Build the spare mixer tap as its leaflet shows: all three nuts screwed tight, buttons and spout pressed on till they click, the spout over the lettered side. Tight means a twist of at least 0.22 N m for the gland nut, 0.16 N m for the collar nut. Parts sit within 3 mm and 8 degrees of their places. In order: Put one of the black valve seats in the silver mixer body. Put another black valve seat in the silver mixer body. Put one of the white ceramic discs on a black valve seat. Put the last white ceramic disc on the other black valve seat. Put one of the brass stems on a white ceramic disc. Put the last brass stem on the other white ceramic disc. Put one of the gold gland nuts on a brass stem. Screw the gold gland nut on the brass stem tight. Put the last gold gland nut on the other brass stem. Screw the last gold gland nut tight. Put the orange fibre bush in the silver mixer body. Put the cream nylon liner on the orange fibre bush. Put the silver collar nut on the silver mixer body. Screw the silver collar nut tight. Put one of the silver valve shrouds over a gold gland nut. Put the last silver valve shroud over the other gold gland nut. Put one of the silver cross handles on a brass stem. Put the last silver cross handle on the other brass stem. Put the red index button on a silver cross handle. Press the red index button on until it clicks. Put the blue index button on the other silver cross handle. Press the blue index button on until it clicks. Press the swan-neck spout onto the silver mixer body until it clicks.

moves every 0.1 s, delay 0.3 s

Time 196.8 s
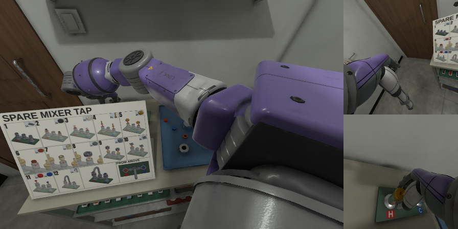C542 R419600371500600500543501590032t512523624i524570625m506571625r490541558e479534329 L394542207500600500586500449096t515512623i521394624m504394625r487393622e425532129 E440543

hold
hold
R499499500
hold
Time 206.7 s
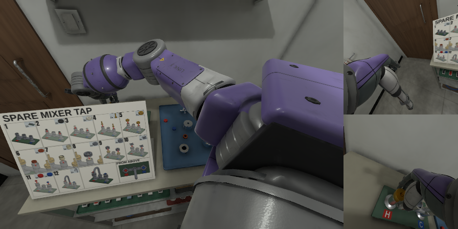C542 R419600371499600500516500599030t506524623i524568625m507571625r490541559e487530334 L394543207500600500586500449096t515512623i521394624m504394625r487393622e425532129 E441543

hold
hold
R503500499500499499500t507528490i498488496m499484494
R503500500500494499500t502510498i499496499m500494498
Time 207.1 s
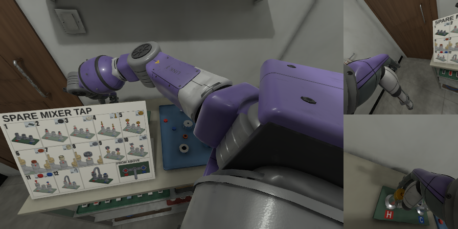C542 R418600371500600500522500598030t514524624i524568625m506572625r490542556e485530332 L394542207500600500586500449096t515512623i521394624m504394625r487393622e425531129 E440543

R503500500500483500500t499499500i500501500m500501500
R503500500500472500500t499499500i500501500m500501500
R503500500499461500500t499499500i500501500m500502500
R502500500499453500500t500505500i499499500m500498500r500498510e540495519
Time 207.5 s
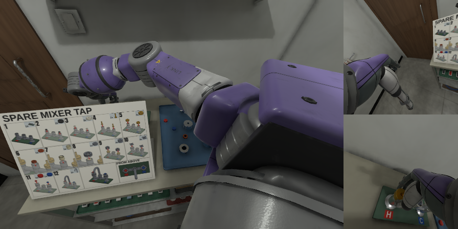C542 R418600371500600500518500598031t515524624i525569625m506572625r490543556e486530333 L394543207500600500586500449096t515512623i521394624m504394625r487393622e425532129 E440543

R501500500500455500500t501514497i498494499m500494498r500498508
R501500500500462501500t502521495i498490498m500491497r500500503
R500499501500479501500t501522494i499489497m500490497r500500497
R500499501500497501500t499521494r500500497
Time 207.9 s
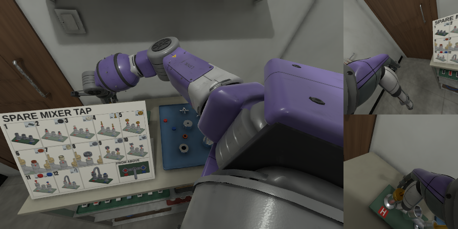C542 R419600371500600499469501595036t515522625i525571625m506573625r490541559e499528340 L394542207500600500586500449096t515512623i521394624m504394625r487393622e425532129 E440542

R500499500500515500500t496521494m500492498r500500497e490496496
R500499500500528500500i499490498m500493498r500501497
R500499501500539500500t497518495i499491498m500493498
R501500501500546500500t500515497i499494499m500494498r500501498e462504484
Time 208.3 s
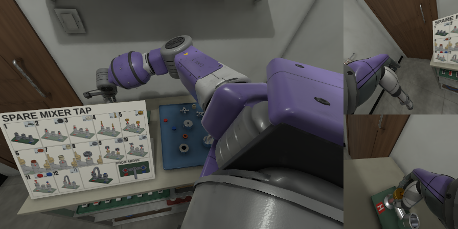C542 R419600371500600500441500581032t519524624i524570625m506570625r490541561e505528342 L394542207500600500586500449096t515512623i521394624m504394625r487393622e425531129 E440543

R501499501501544499500t505517496i498494498m499491497r500501498
R501499500501538499500t509519495i497492498
R499499499500522500500t510521495i498490498r500501499
Rt512521495
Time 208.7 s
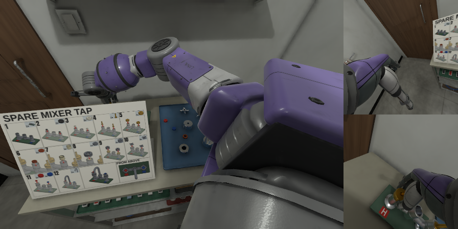C542 R419600371499600499487501599031t509524624i525569625m507572625r490542558e495529338 L394543207500600500586500449096t515512623i521394624m504394625r487393622e425532129 E441542

Rt514521495i497489498m500495499
Ri497488497
Rt511515497i498491498m500496499
R497500500500498500500t504505499i499497499m500498499
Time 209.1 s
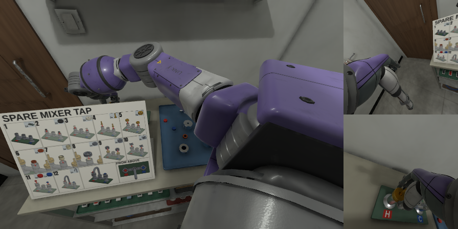C542 R419600371500600500523500597029t507525624i525570625m506569624r490543556e486531333 L394542207500600500586500449096t515512623i521394624m504394625r487393622e425532129 E441543

R497500500500496500500t500499500i500501500m500500499
Rt500499500m500501500
R498499500499496501500t501499500i500502500m500502500
R499500500499488501500t501498500i500503500m500502500e511495507
R500500500500477500500t503494500i500505500m500505500r500499502
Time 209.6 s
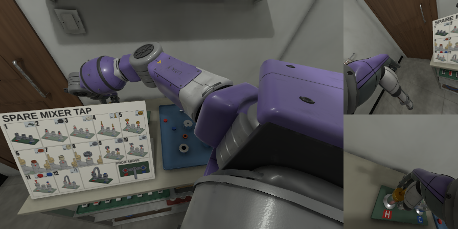C542 R419600371501600500521499598032t506524623i525571625m506570624r490543556e486531333 L394542207500600500586500449096t515512623i521394624m504394625r487393622e425532129 E440543

R500500499500471500500t506493500i499504500m500507500r500499505
R500500500500472500500t508504501i498496500m501499501r500497510
R500500500500483500500t506506501m501497501r500498508
R500501500500493500500i499495500
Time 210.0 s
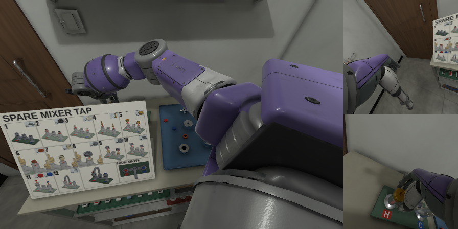C542 R419600371500600500504500600039t507520624i525575625m506574624r490543556e490529336 L394542207500600500586500449096t515512623i521394624m504394625r487393622e425532129 E441543

Rt501500500m500495500
Ri500499500m500495500
Rm500495500
Rt502515497i500493498m499495498r500500499
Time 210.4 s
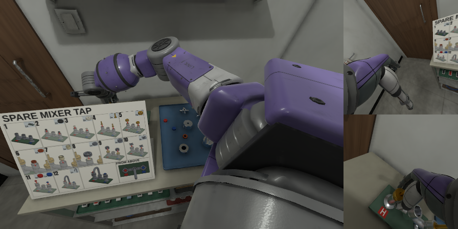C542 R419600371500600500478500597036t514521625i523572626m507574625r490540566e497529339 L394542207500600500586500449096t515512623i521394624m504394625r487393622e425532129 E440543

Rt503527493i499487497m499490496r500500497
R500500499500502500500t502525493e499498499
R500500500500513500500t503527492i498487497m500488496r500500497e488498494
R500500500500526500500t503528491i498485496m500487495r500500497
R500500500500532500500t505532489i498483495m500485494r500500497
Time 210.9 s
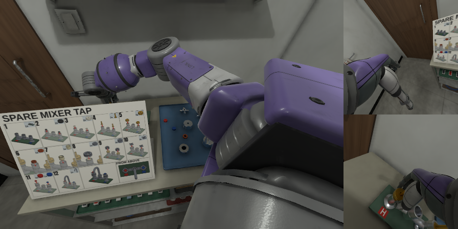C542 R419600371500600500478500597032t514523624i524570625m506570625r490540565e497529339 L394542207500600500586500449096t515512623i521394624m504394625r487393622e425532129 E440543

R500500500500529500500t506526493i498487497m499488496
Rt505508499i499497500m499495499r500500501
R501499500500504499500t506499500i499502500m499500500r500500502
Rt506498501i499503500
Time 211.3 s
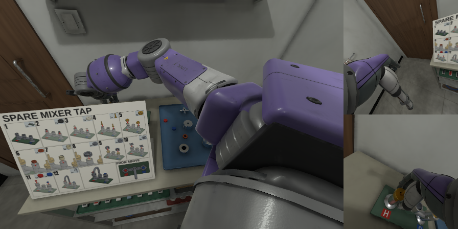C542 R419600371500600500506500600031t508524624i525569625m507571625r490540561e489530335 L394542207500600500586500449096t515512623i521394624m504394625r487393622e425532129 E440543

R499499500500498500500t504498501i499502500m500502500
R499500500500488500500t502498500i500502500m500502500
R500500500500477500500t502495500i500505500m500505500r500500501e521493512
R501500500500472500500t502496500m500505500r500500502
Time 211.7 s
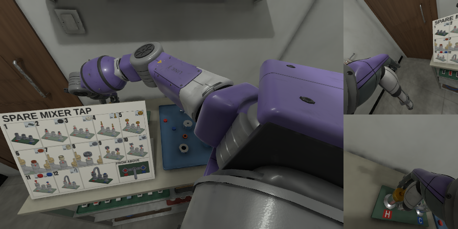C542 R419600371500600500519500598035t510522624i525572625m506572625r490540562e486531333 L394542207500600500586500449096t515512623i521394624m504394625r487393622e425532129 E440543

R501500500500473500500t503505500i499496500m500496500r500500504
R500500500500482501500i499495500m500495500
R500500500499493501500i500495500m500494500
Rt501500500i500499500m500494500
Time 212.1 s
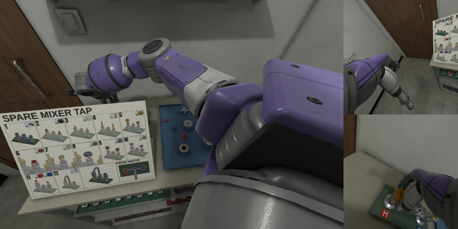C542 R419600371500600500494500600044t513518624i524576625m506577626r490540563e492529337 L394542207500600500586500449096t515512623i521394624m504394625r487393622e425532129 E441543

Rt501501500m500499500
Rt502515496i499492498m500494497r500500498
Rt503527492i498487497m500489495r500500497
Rt502524493r500500497
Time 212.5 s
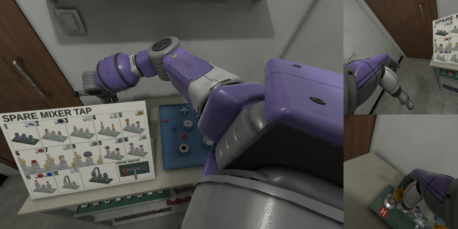C542 R419600371500600500477500597035t514521625i524572626m506571626r490540566e497529339 L394542207500600500586500449096t515512623i521394624m504394625r487393622e425532129 E440543

R500500500500502500500t503526492i498487497m500488496r500500497
R500500500500514500500t503526492i499486497r500500497e487498494
R500500500500526500500t503527491m499487495r500500497
R499500500500531499500t505529490i498485496m499486495r500500497
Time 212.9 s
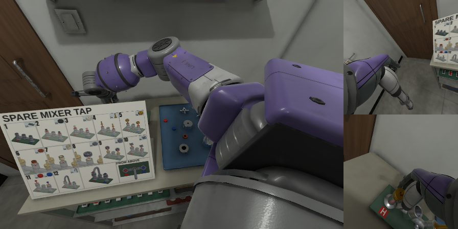C542 R419600371500600500477500597032t514524624i524571625m506571625r490540563e497529339 L394542207500600500586500449096t515512623i521394624m504394625r487393622e425532129 E440543

R500500500500529499500t508533488i497484495m499484494r500501497
R501499500500518499500t512536486i497483495m499481493r500501497
Rt515536487
R500499500500502500500t516535486r500501498
